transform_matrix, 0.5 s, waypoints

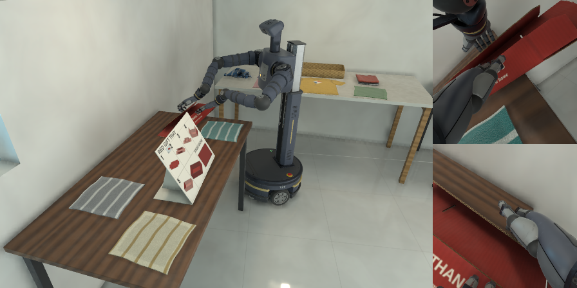R 695 15 814, 21 17 -96, 91 -40 13, 0, tips 64 96 80, 23 80 105, 5 84 111, -14 74 107, -32 68 91. L 538 99 811, 7 -4 -100, -82 56 -8, 27, tips 56 -104 74, 26 -141 100, 5 -150 105, -18 -144 97, -40 -121 88. Base. Camera 920 1997 1703, -19 -85 -50, -97 23 -1
right matrix: 0.366 0.906 0.214 0.695 0.898 -0.404 0.174 0.015 0.244 0.128 -0.961 0.814; gripper: 0.000; thumb: 0.064 0.096 0.080; index: 0.023 0.080 0.105; middle: 0.005 0.084 0.111; ring: -0.014 0.074 0.107; little: -0.032 0.068 0.091
left matrix: -0.564 -0.823 0.066 0.538 -0.826 0.563 -0.043 0.099 -0.002 -0.079 -0.997 0.811; gripper: 0.027; thumb: 0.056 -0.104 0.074; index: 0.026 -0.141 0.100; middle: 0.005 -0.150 0.105; ring: -0.018 -0.144 0.097; little: -0.040 -0.121 0.088
base: 0.000 0.000 0.000

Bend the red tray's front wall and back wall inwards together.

right matrix: 0.373 0.911 0.175 0.721 0.901 -0.400 0.167 -0.004 0.222 0.095 -0.970 0.823; thumb: 0.064 0.096 0.079; middle: 0.005 0.084 0.112; ring: -0.013 0.074 0.106
left matrix: -0.568 -0.817 0.095 0.516 -0.823 0.564 -0.066 0.114 0.001 -0.116 -0.993 0.813; gripper: 0.028; index: 0.027 -0.143 0.097; middle: 0.005 -0.152 0.103; ring: -0.018 -0.144 0.098; little: -0.040 -0.123 0.085
